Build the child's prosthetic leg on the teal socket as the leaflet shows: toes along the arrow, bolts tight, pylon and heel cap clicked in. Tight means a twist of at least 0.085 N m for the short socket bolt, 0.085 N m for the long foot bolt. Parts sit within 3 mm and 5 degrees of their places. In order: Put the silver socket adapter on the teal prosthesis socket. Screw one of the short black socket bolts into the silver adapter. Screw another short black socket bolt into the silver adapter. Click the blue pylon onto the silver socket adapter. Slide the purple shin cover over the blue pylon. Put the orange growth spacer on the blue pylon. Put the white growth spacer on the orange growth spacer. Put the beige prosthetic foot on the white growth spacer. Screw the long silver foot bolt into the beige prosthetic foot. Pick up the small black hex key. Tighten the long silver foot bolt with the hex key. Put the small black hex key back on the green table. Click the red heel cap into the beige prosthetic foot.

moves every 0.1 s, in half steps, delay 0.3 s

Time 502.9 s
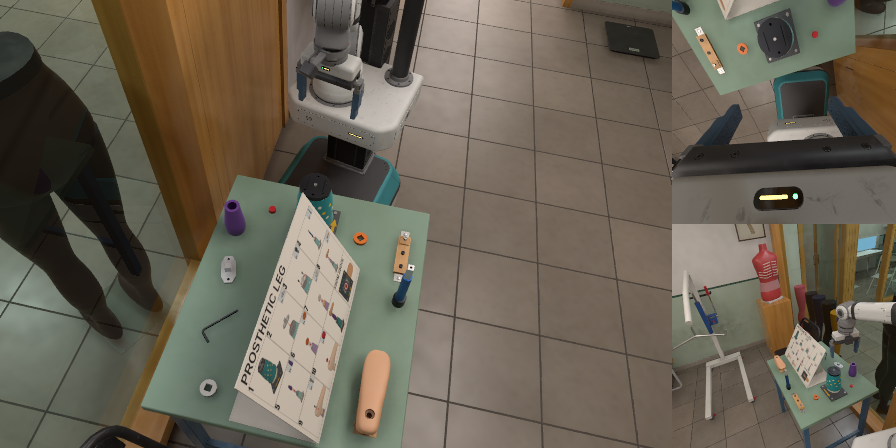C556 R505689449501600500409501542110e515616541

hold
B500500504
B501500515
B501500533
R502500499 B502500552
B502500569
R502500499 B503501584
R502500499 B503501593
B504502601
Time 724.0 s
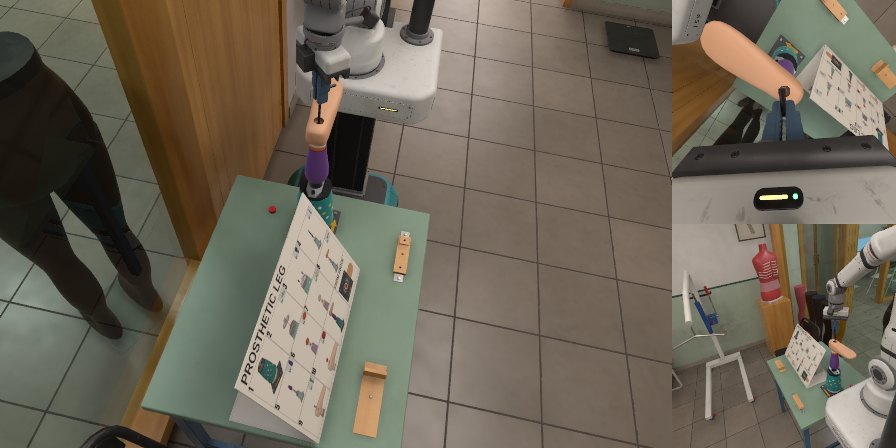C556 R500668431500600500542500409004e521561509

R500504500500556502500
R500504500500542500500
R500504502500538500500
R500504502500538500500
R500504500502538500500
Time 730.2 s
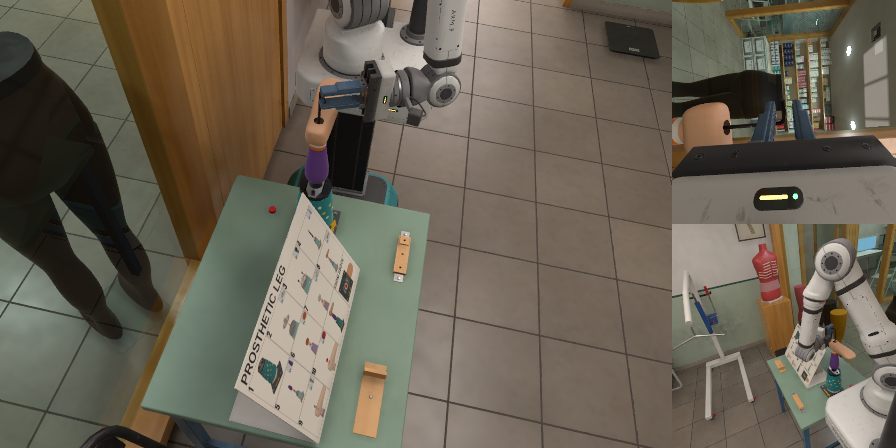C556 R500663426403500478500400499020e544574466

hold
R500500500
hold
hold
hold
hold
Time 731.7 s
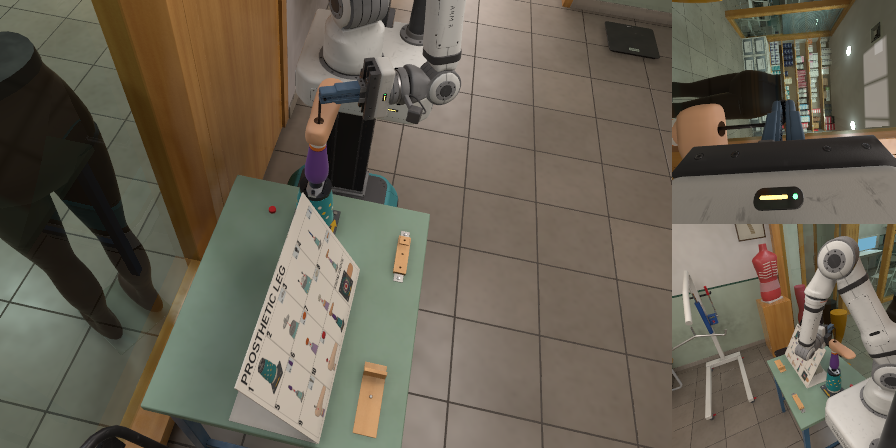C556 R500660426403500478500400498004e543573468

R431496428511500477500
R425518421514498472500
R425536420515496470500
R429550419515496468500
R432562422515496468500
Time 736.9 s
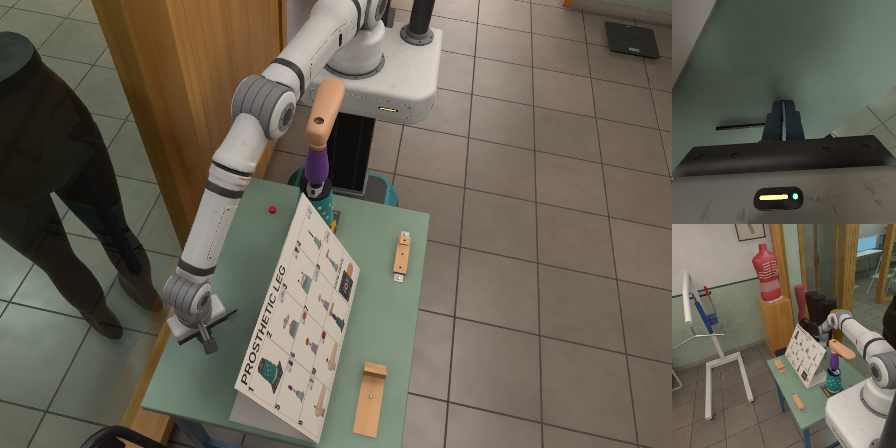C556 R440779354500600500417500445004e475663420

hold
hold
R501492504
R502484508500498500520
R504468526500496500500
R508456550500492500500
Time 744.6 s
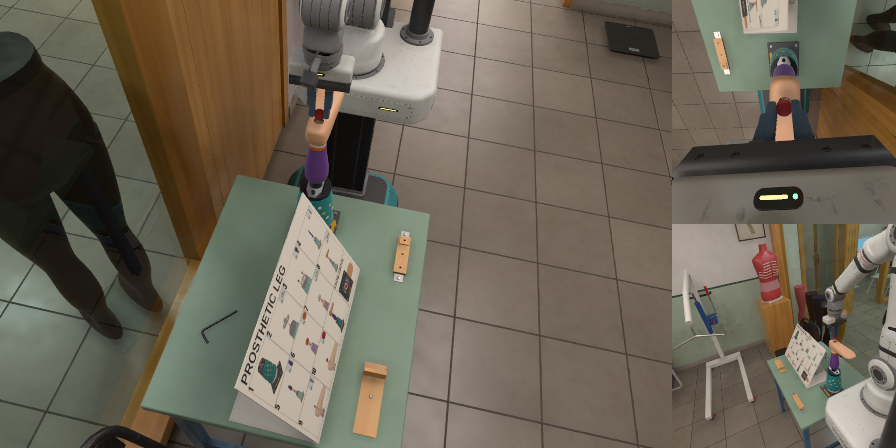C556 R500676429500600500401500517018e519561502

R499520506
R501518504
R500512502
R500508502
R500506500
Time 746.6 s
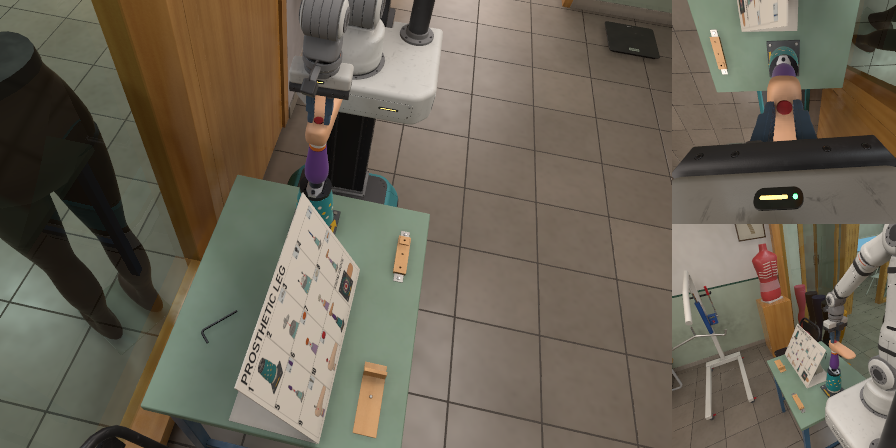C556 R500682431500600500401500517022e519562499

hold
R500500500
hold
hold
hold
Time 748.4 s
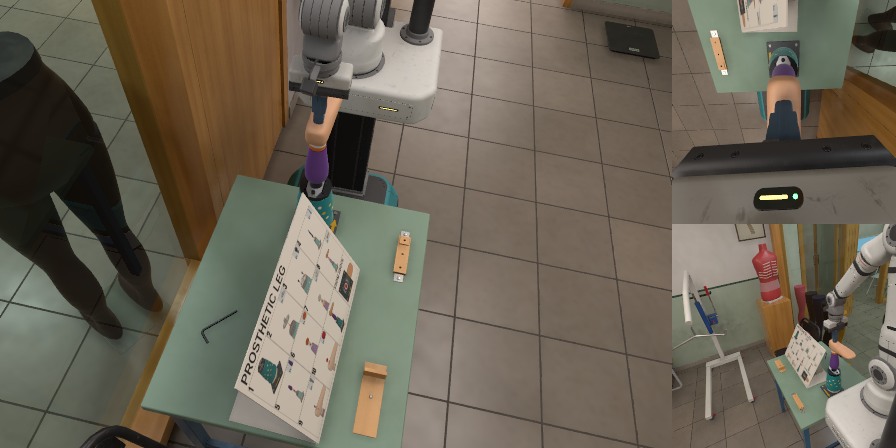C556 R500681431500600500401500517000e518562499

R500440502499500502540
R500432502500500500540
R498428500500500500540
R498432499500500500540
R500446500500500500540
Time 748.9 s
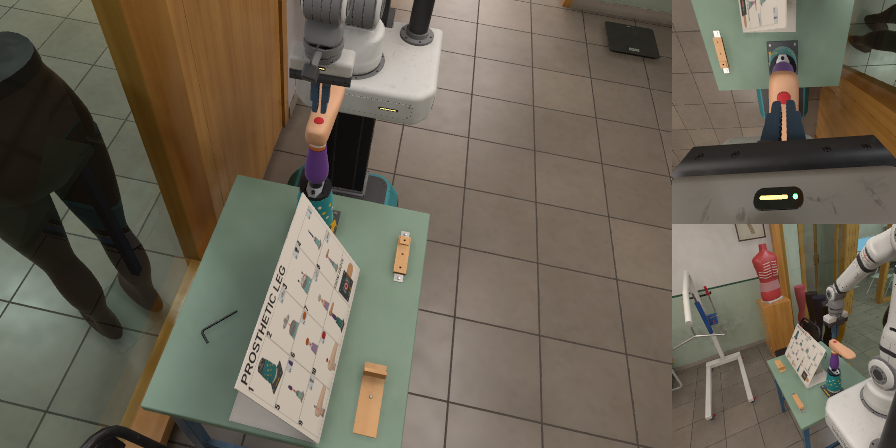C556 R500672431499600500401500517010e520561505

R500464502500500500537
R500484500
R500496500
hold
hold
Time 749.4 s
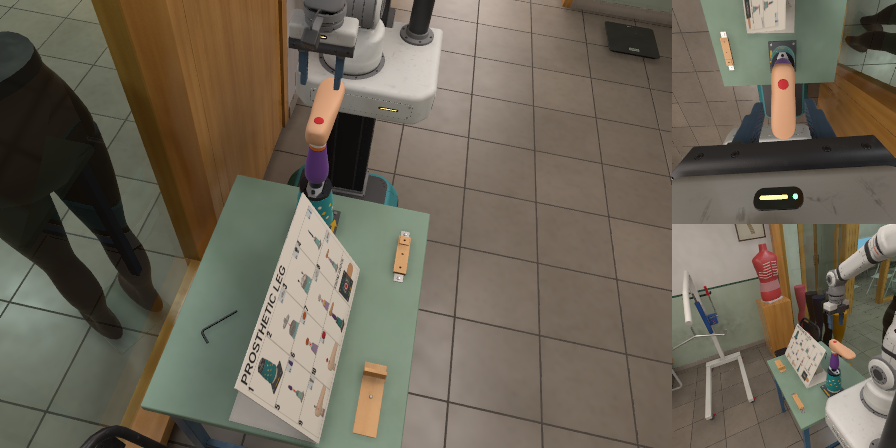C556 R500658431500600499401500517055e522561514

hold
hold
hold
hold
hold
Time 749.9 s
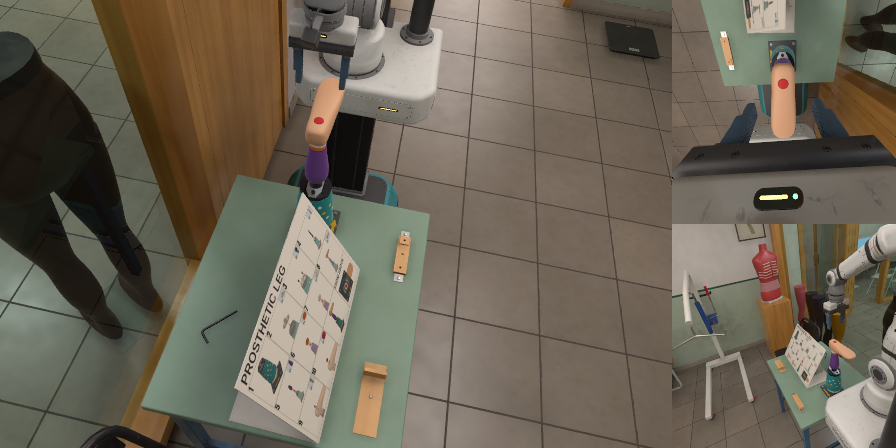C556 R500658431500600500401500517070e522561514

hold
hold
hold
hold
hold
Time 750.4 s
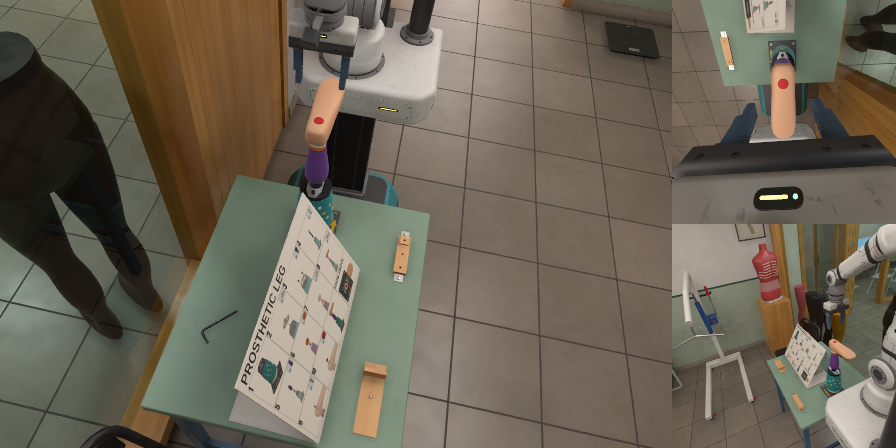C556 R500658431500600500401500517070e522561514

done
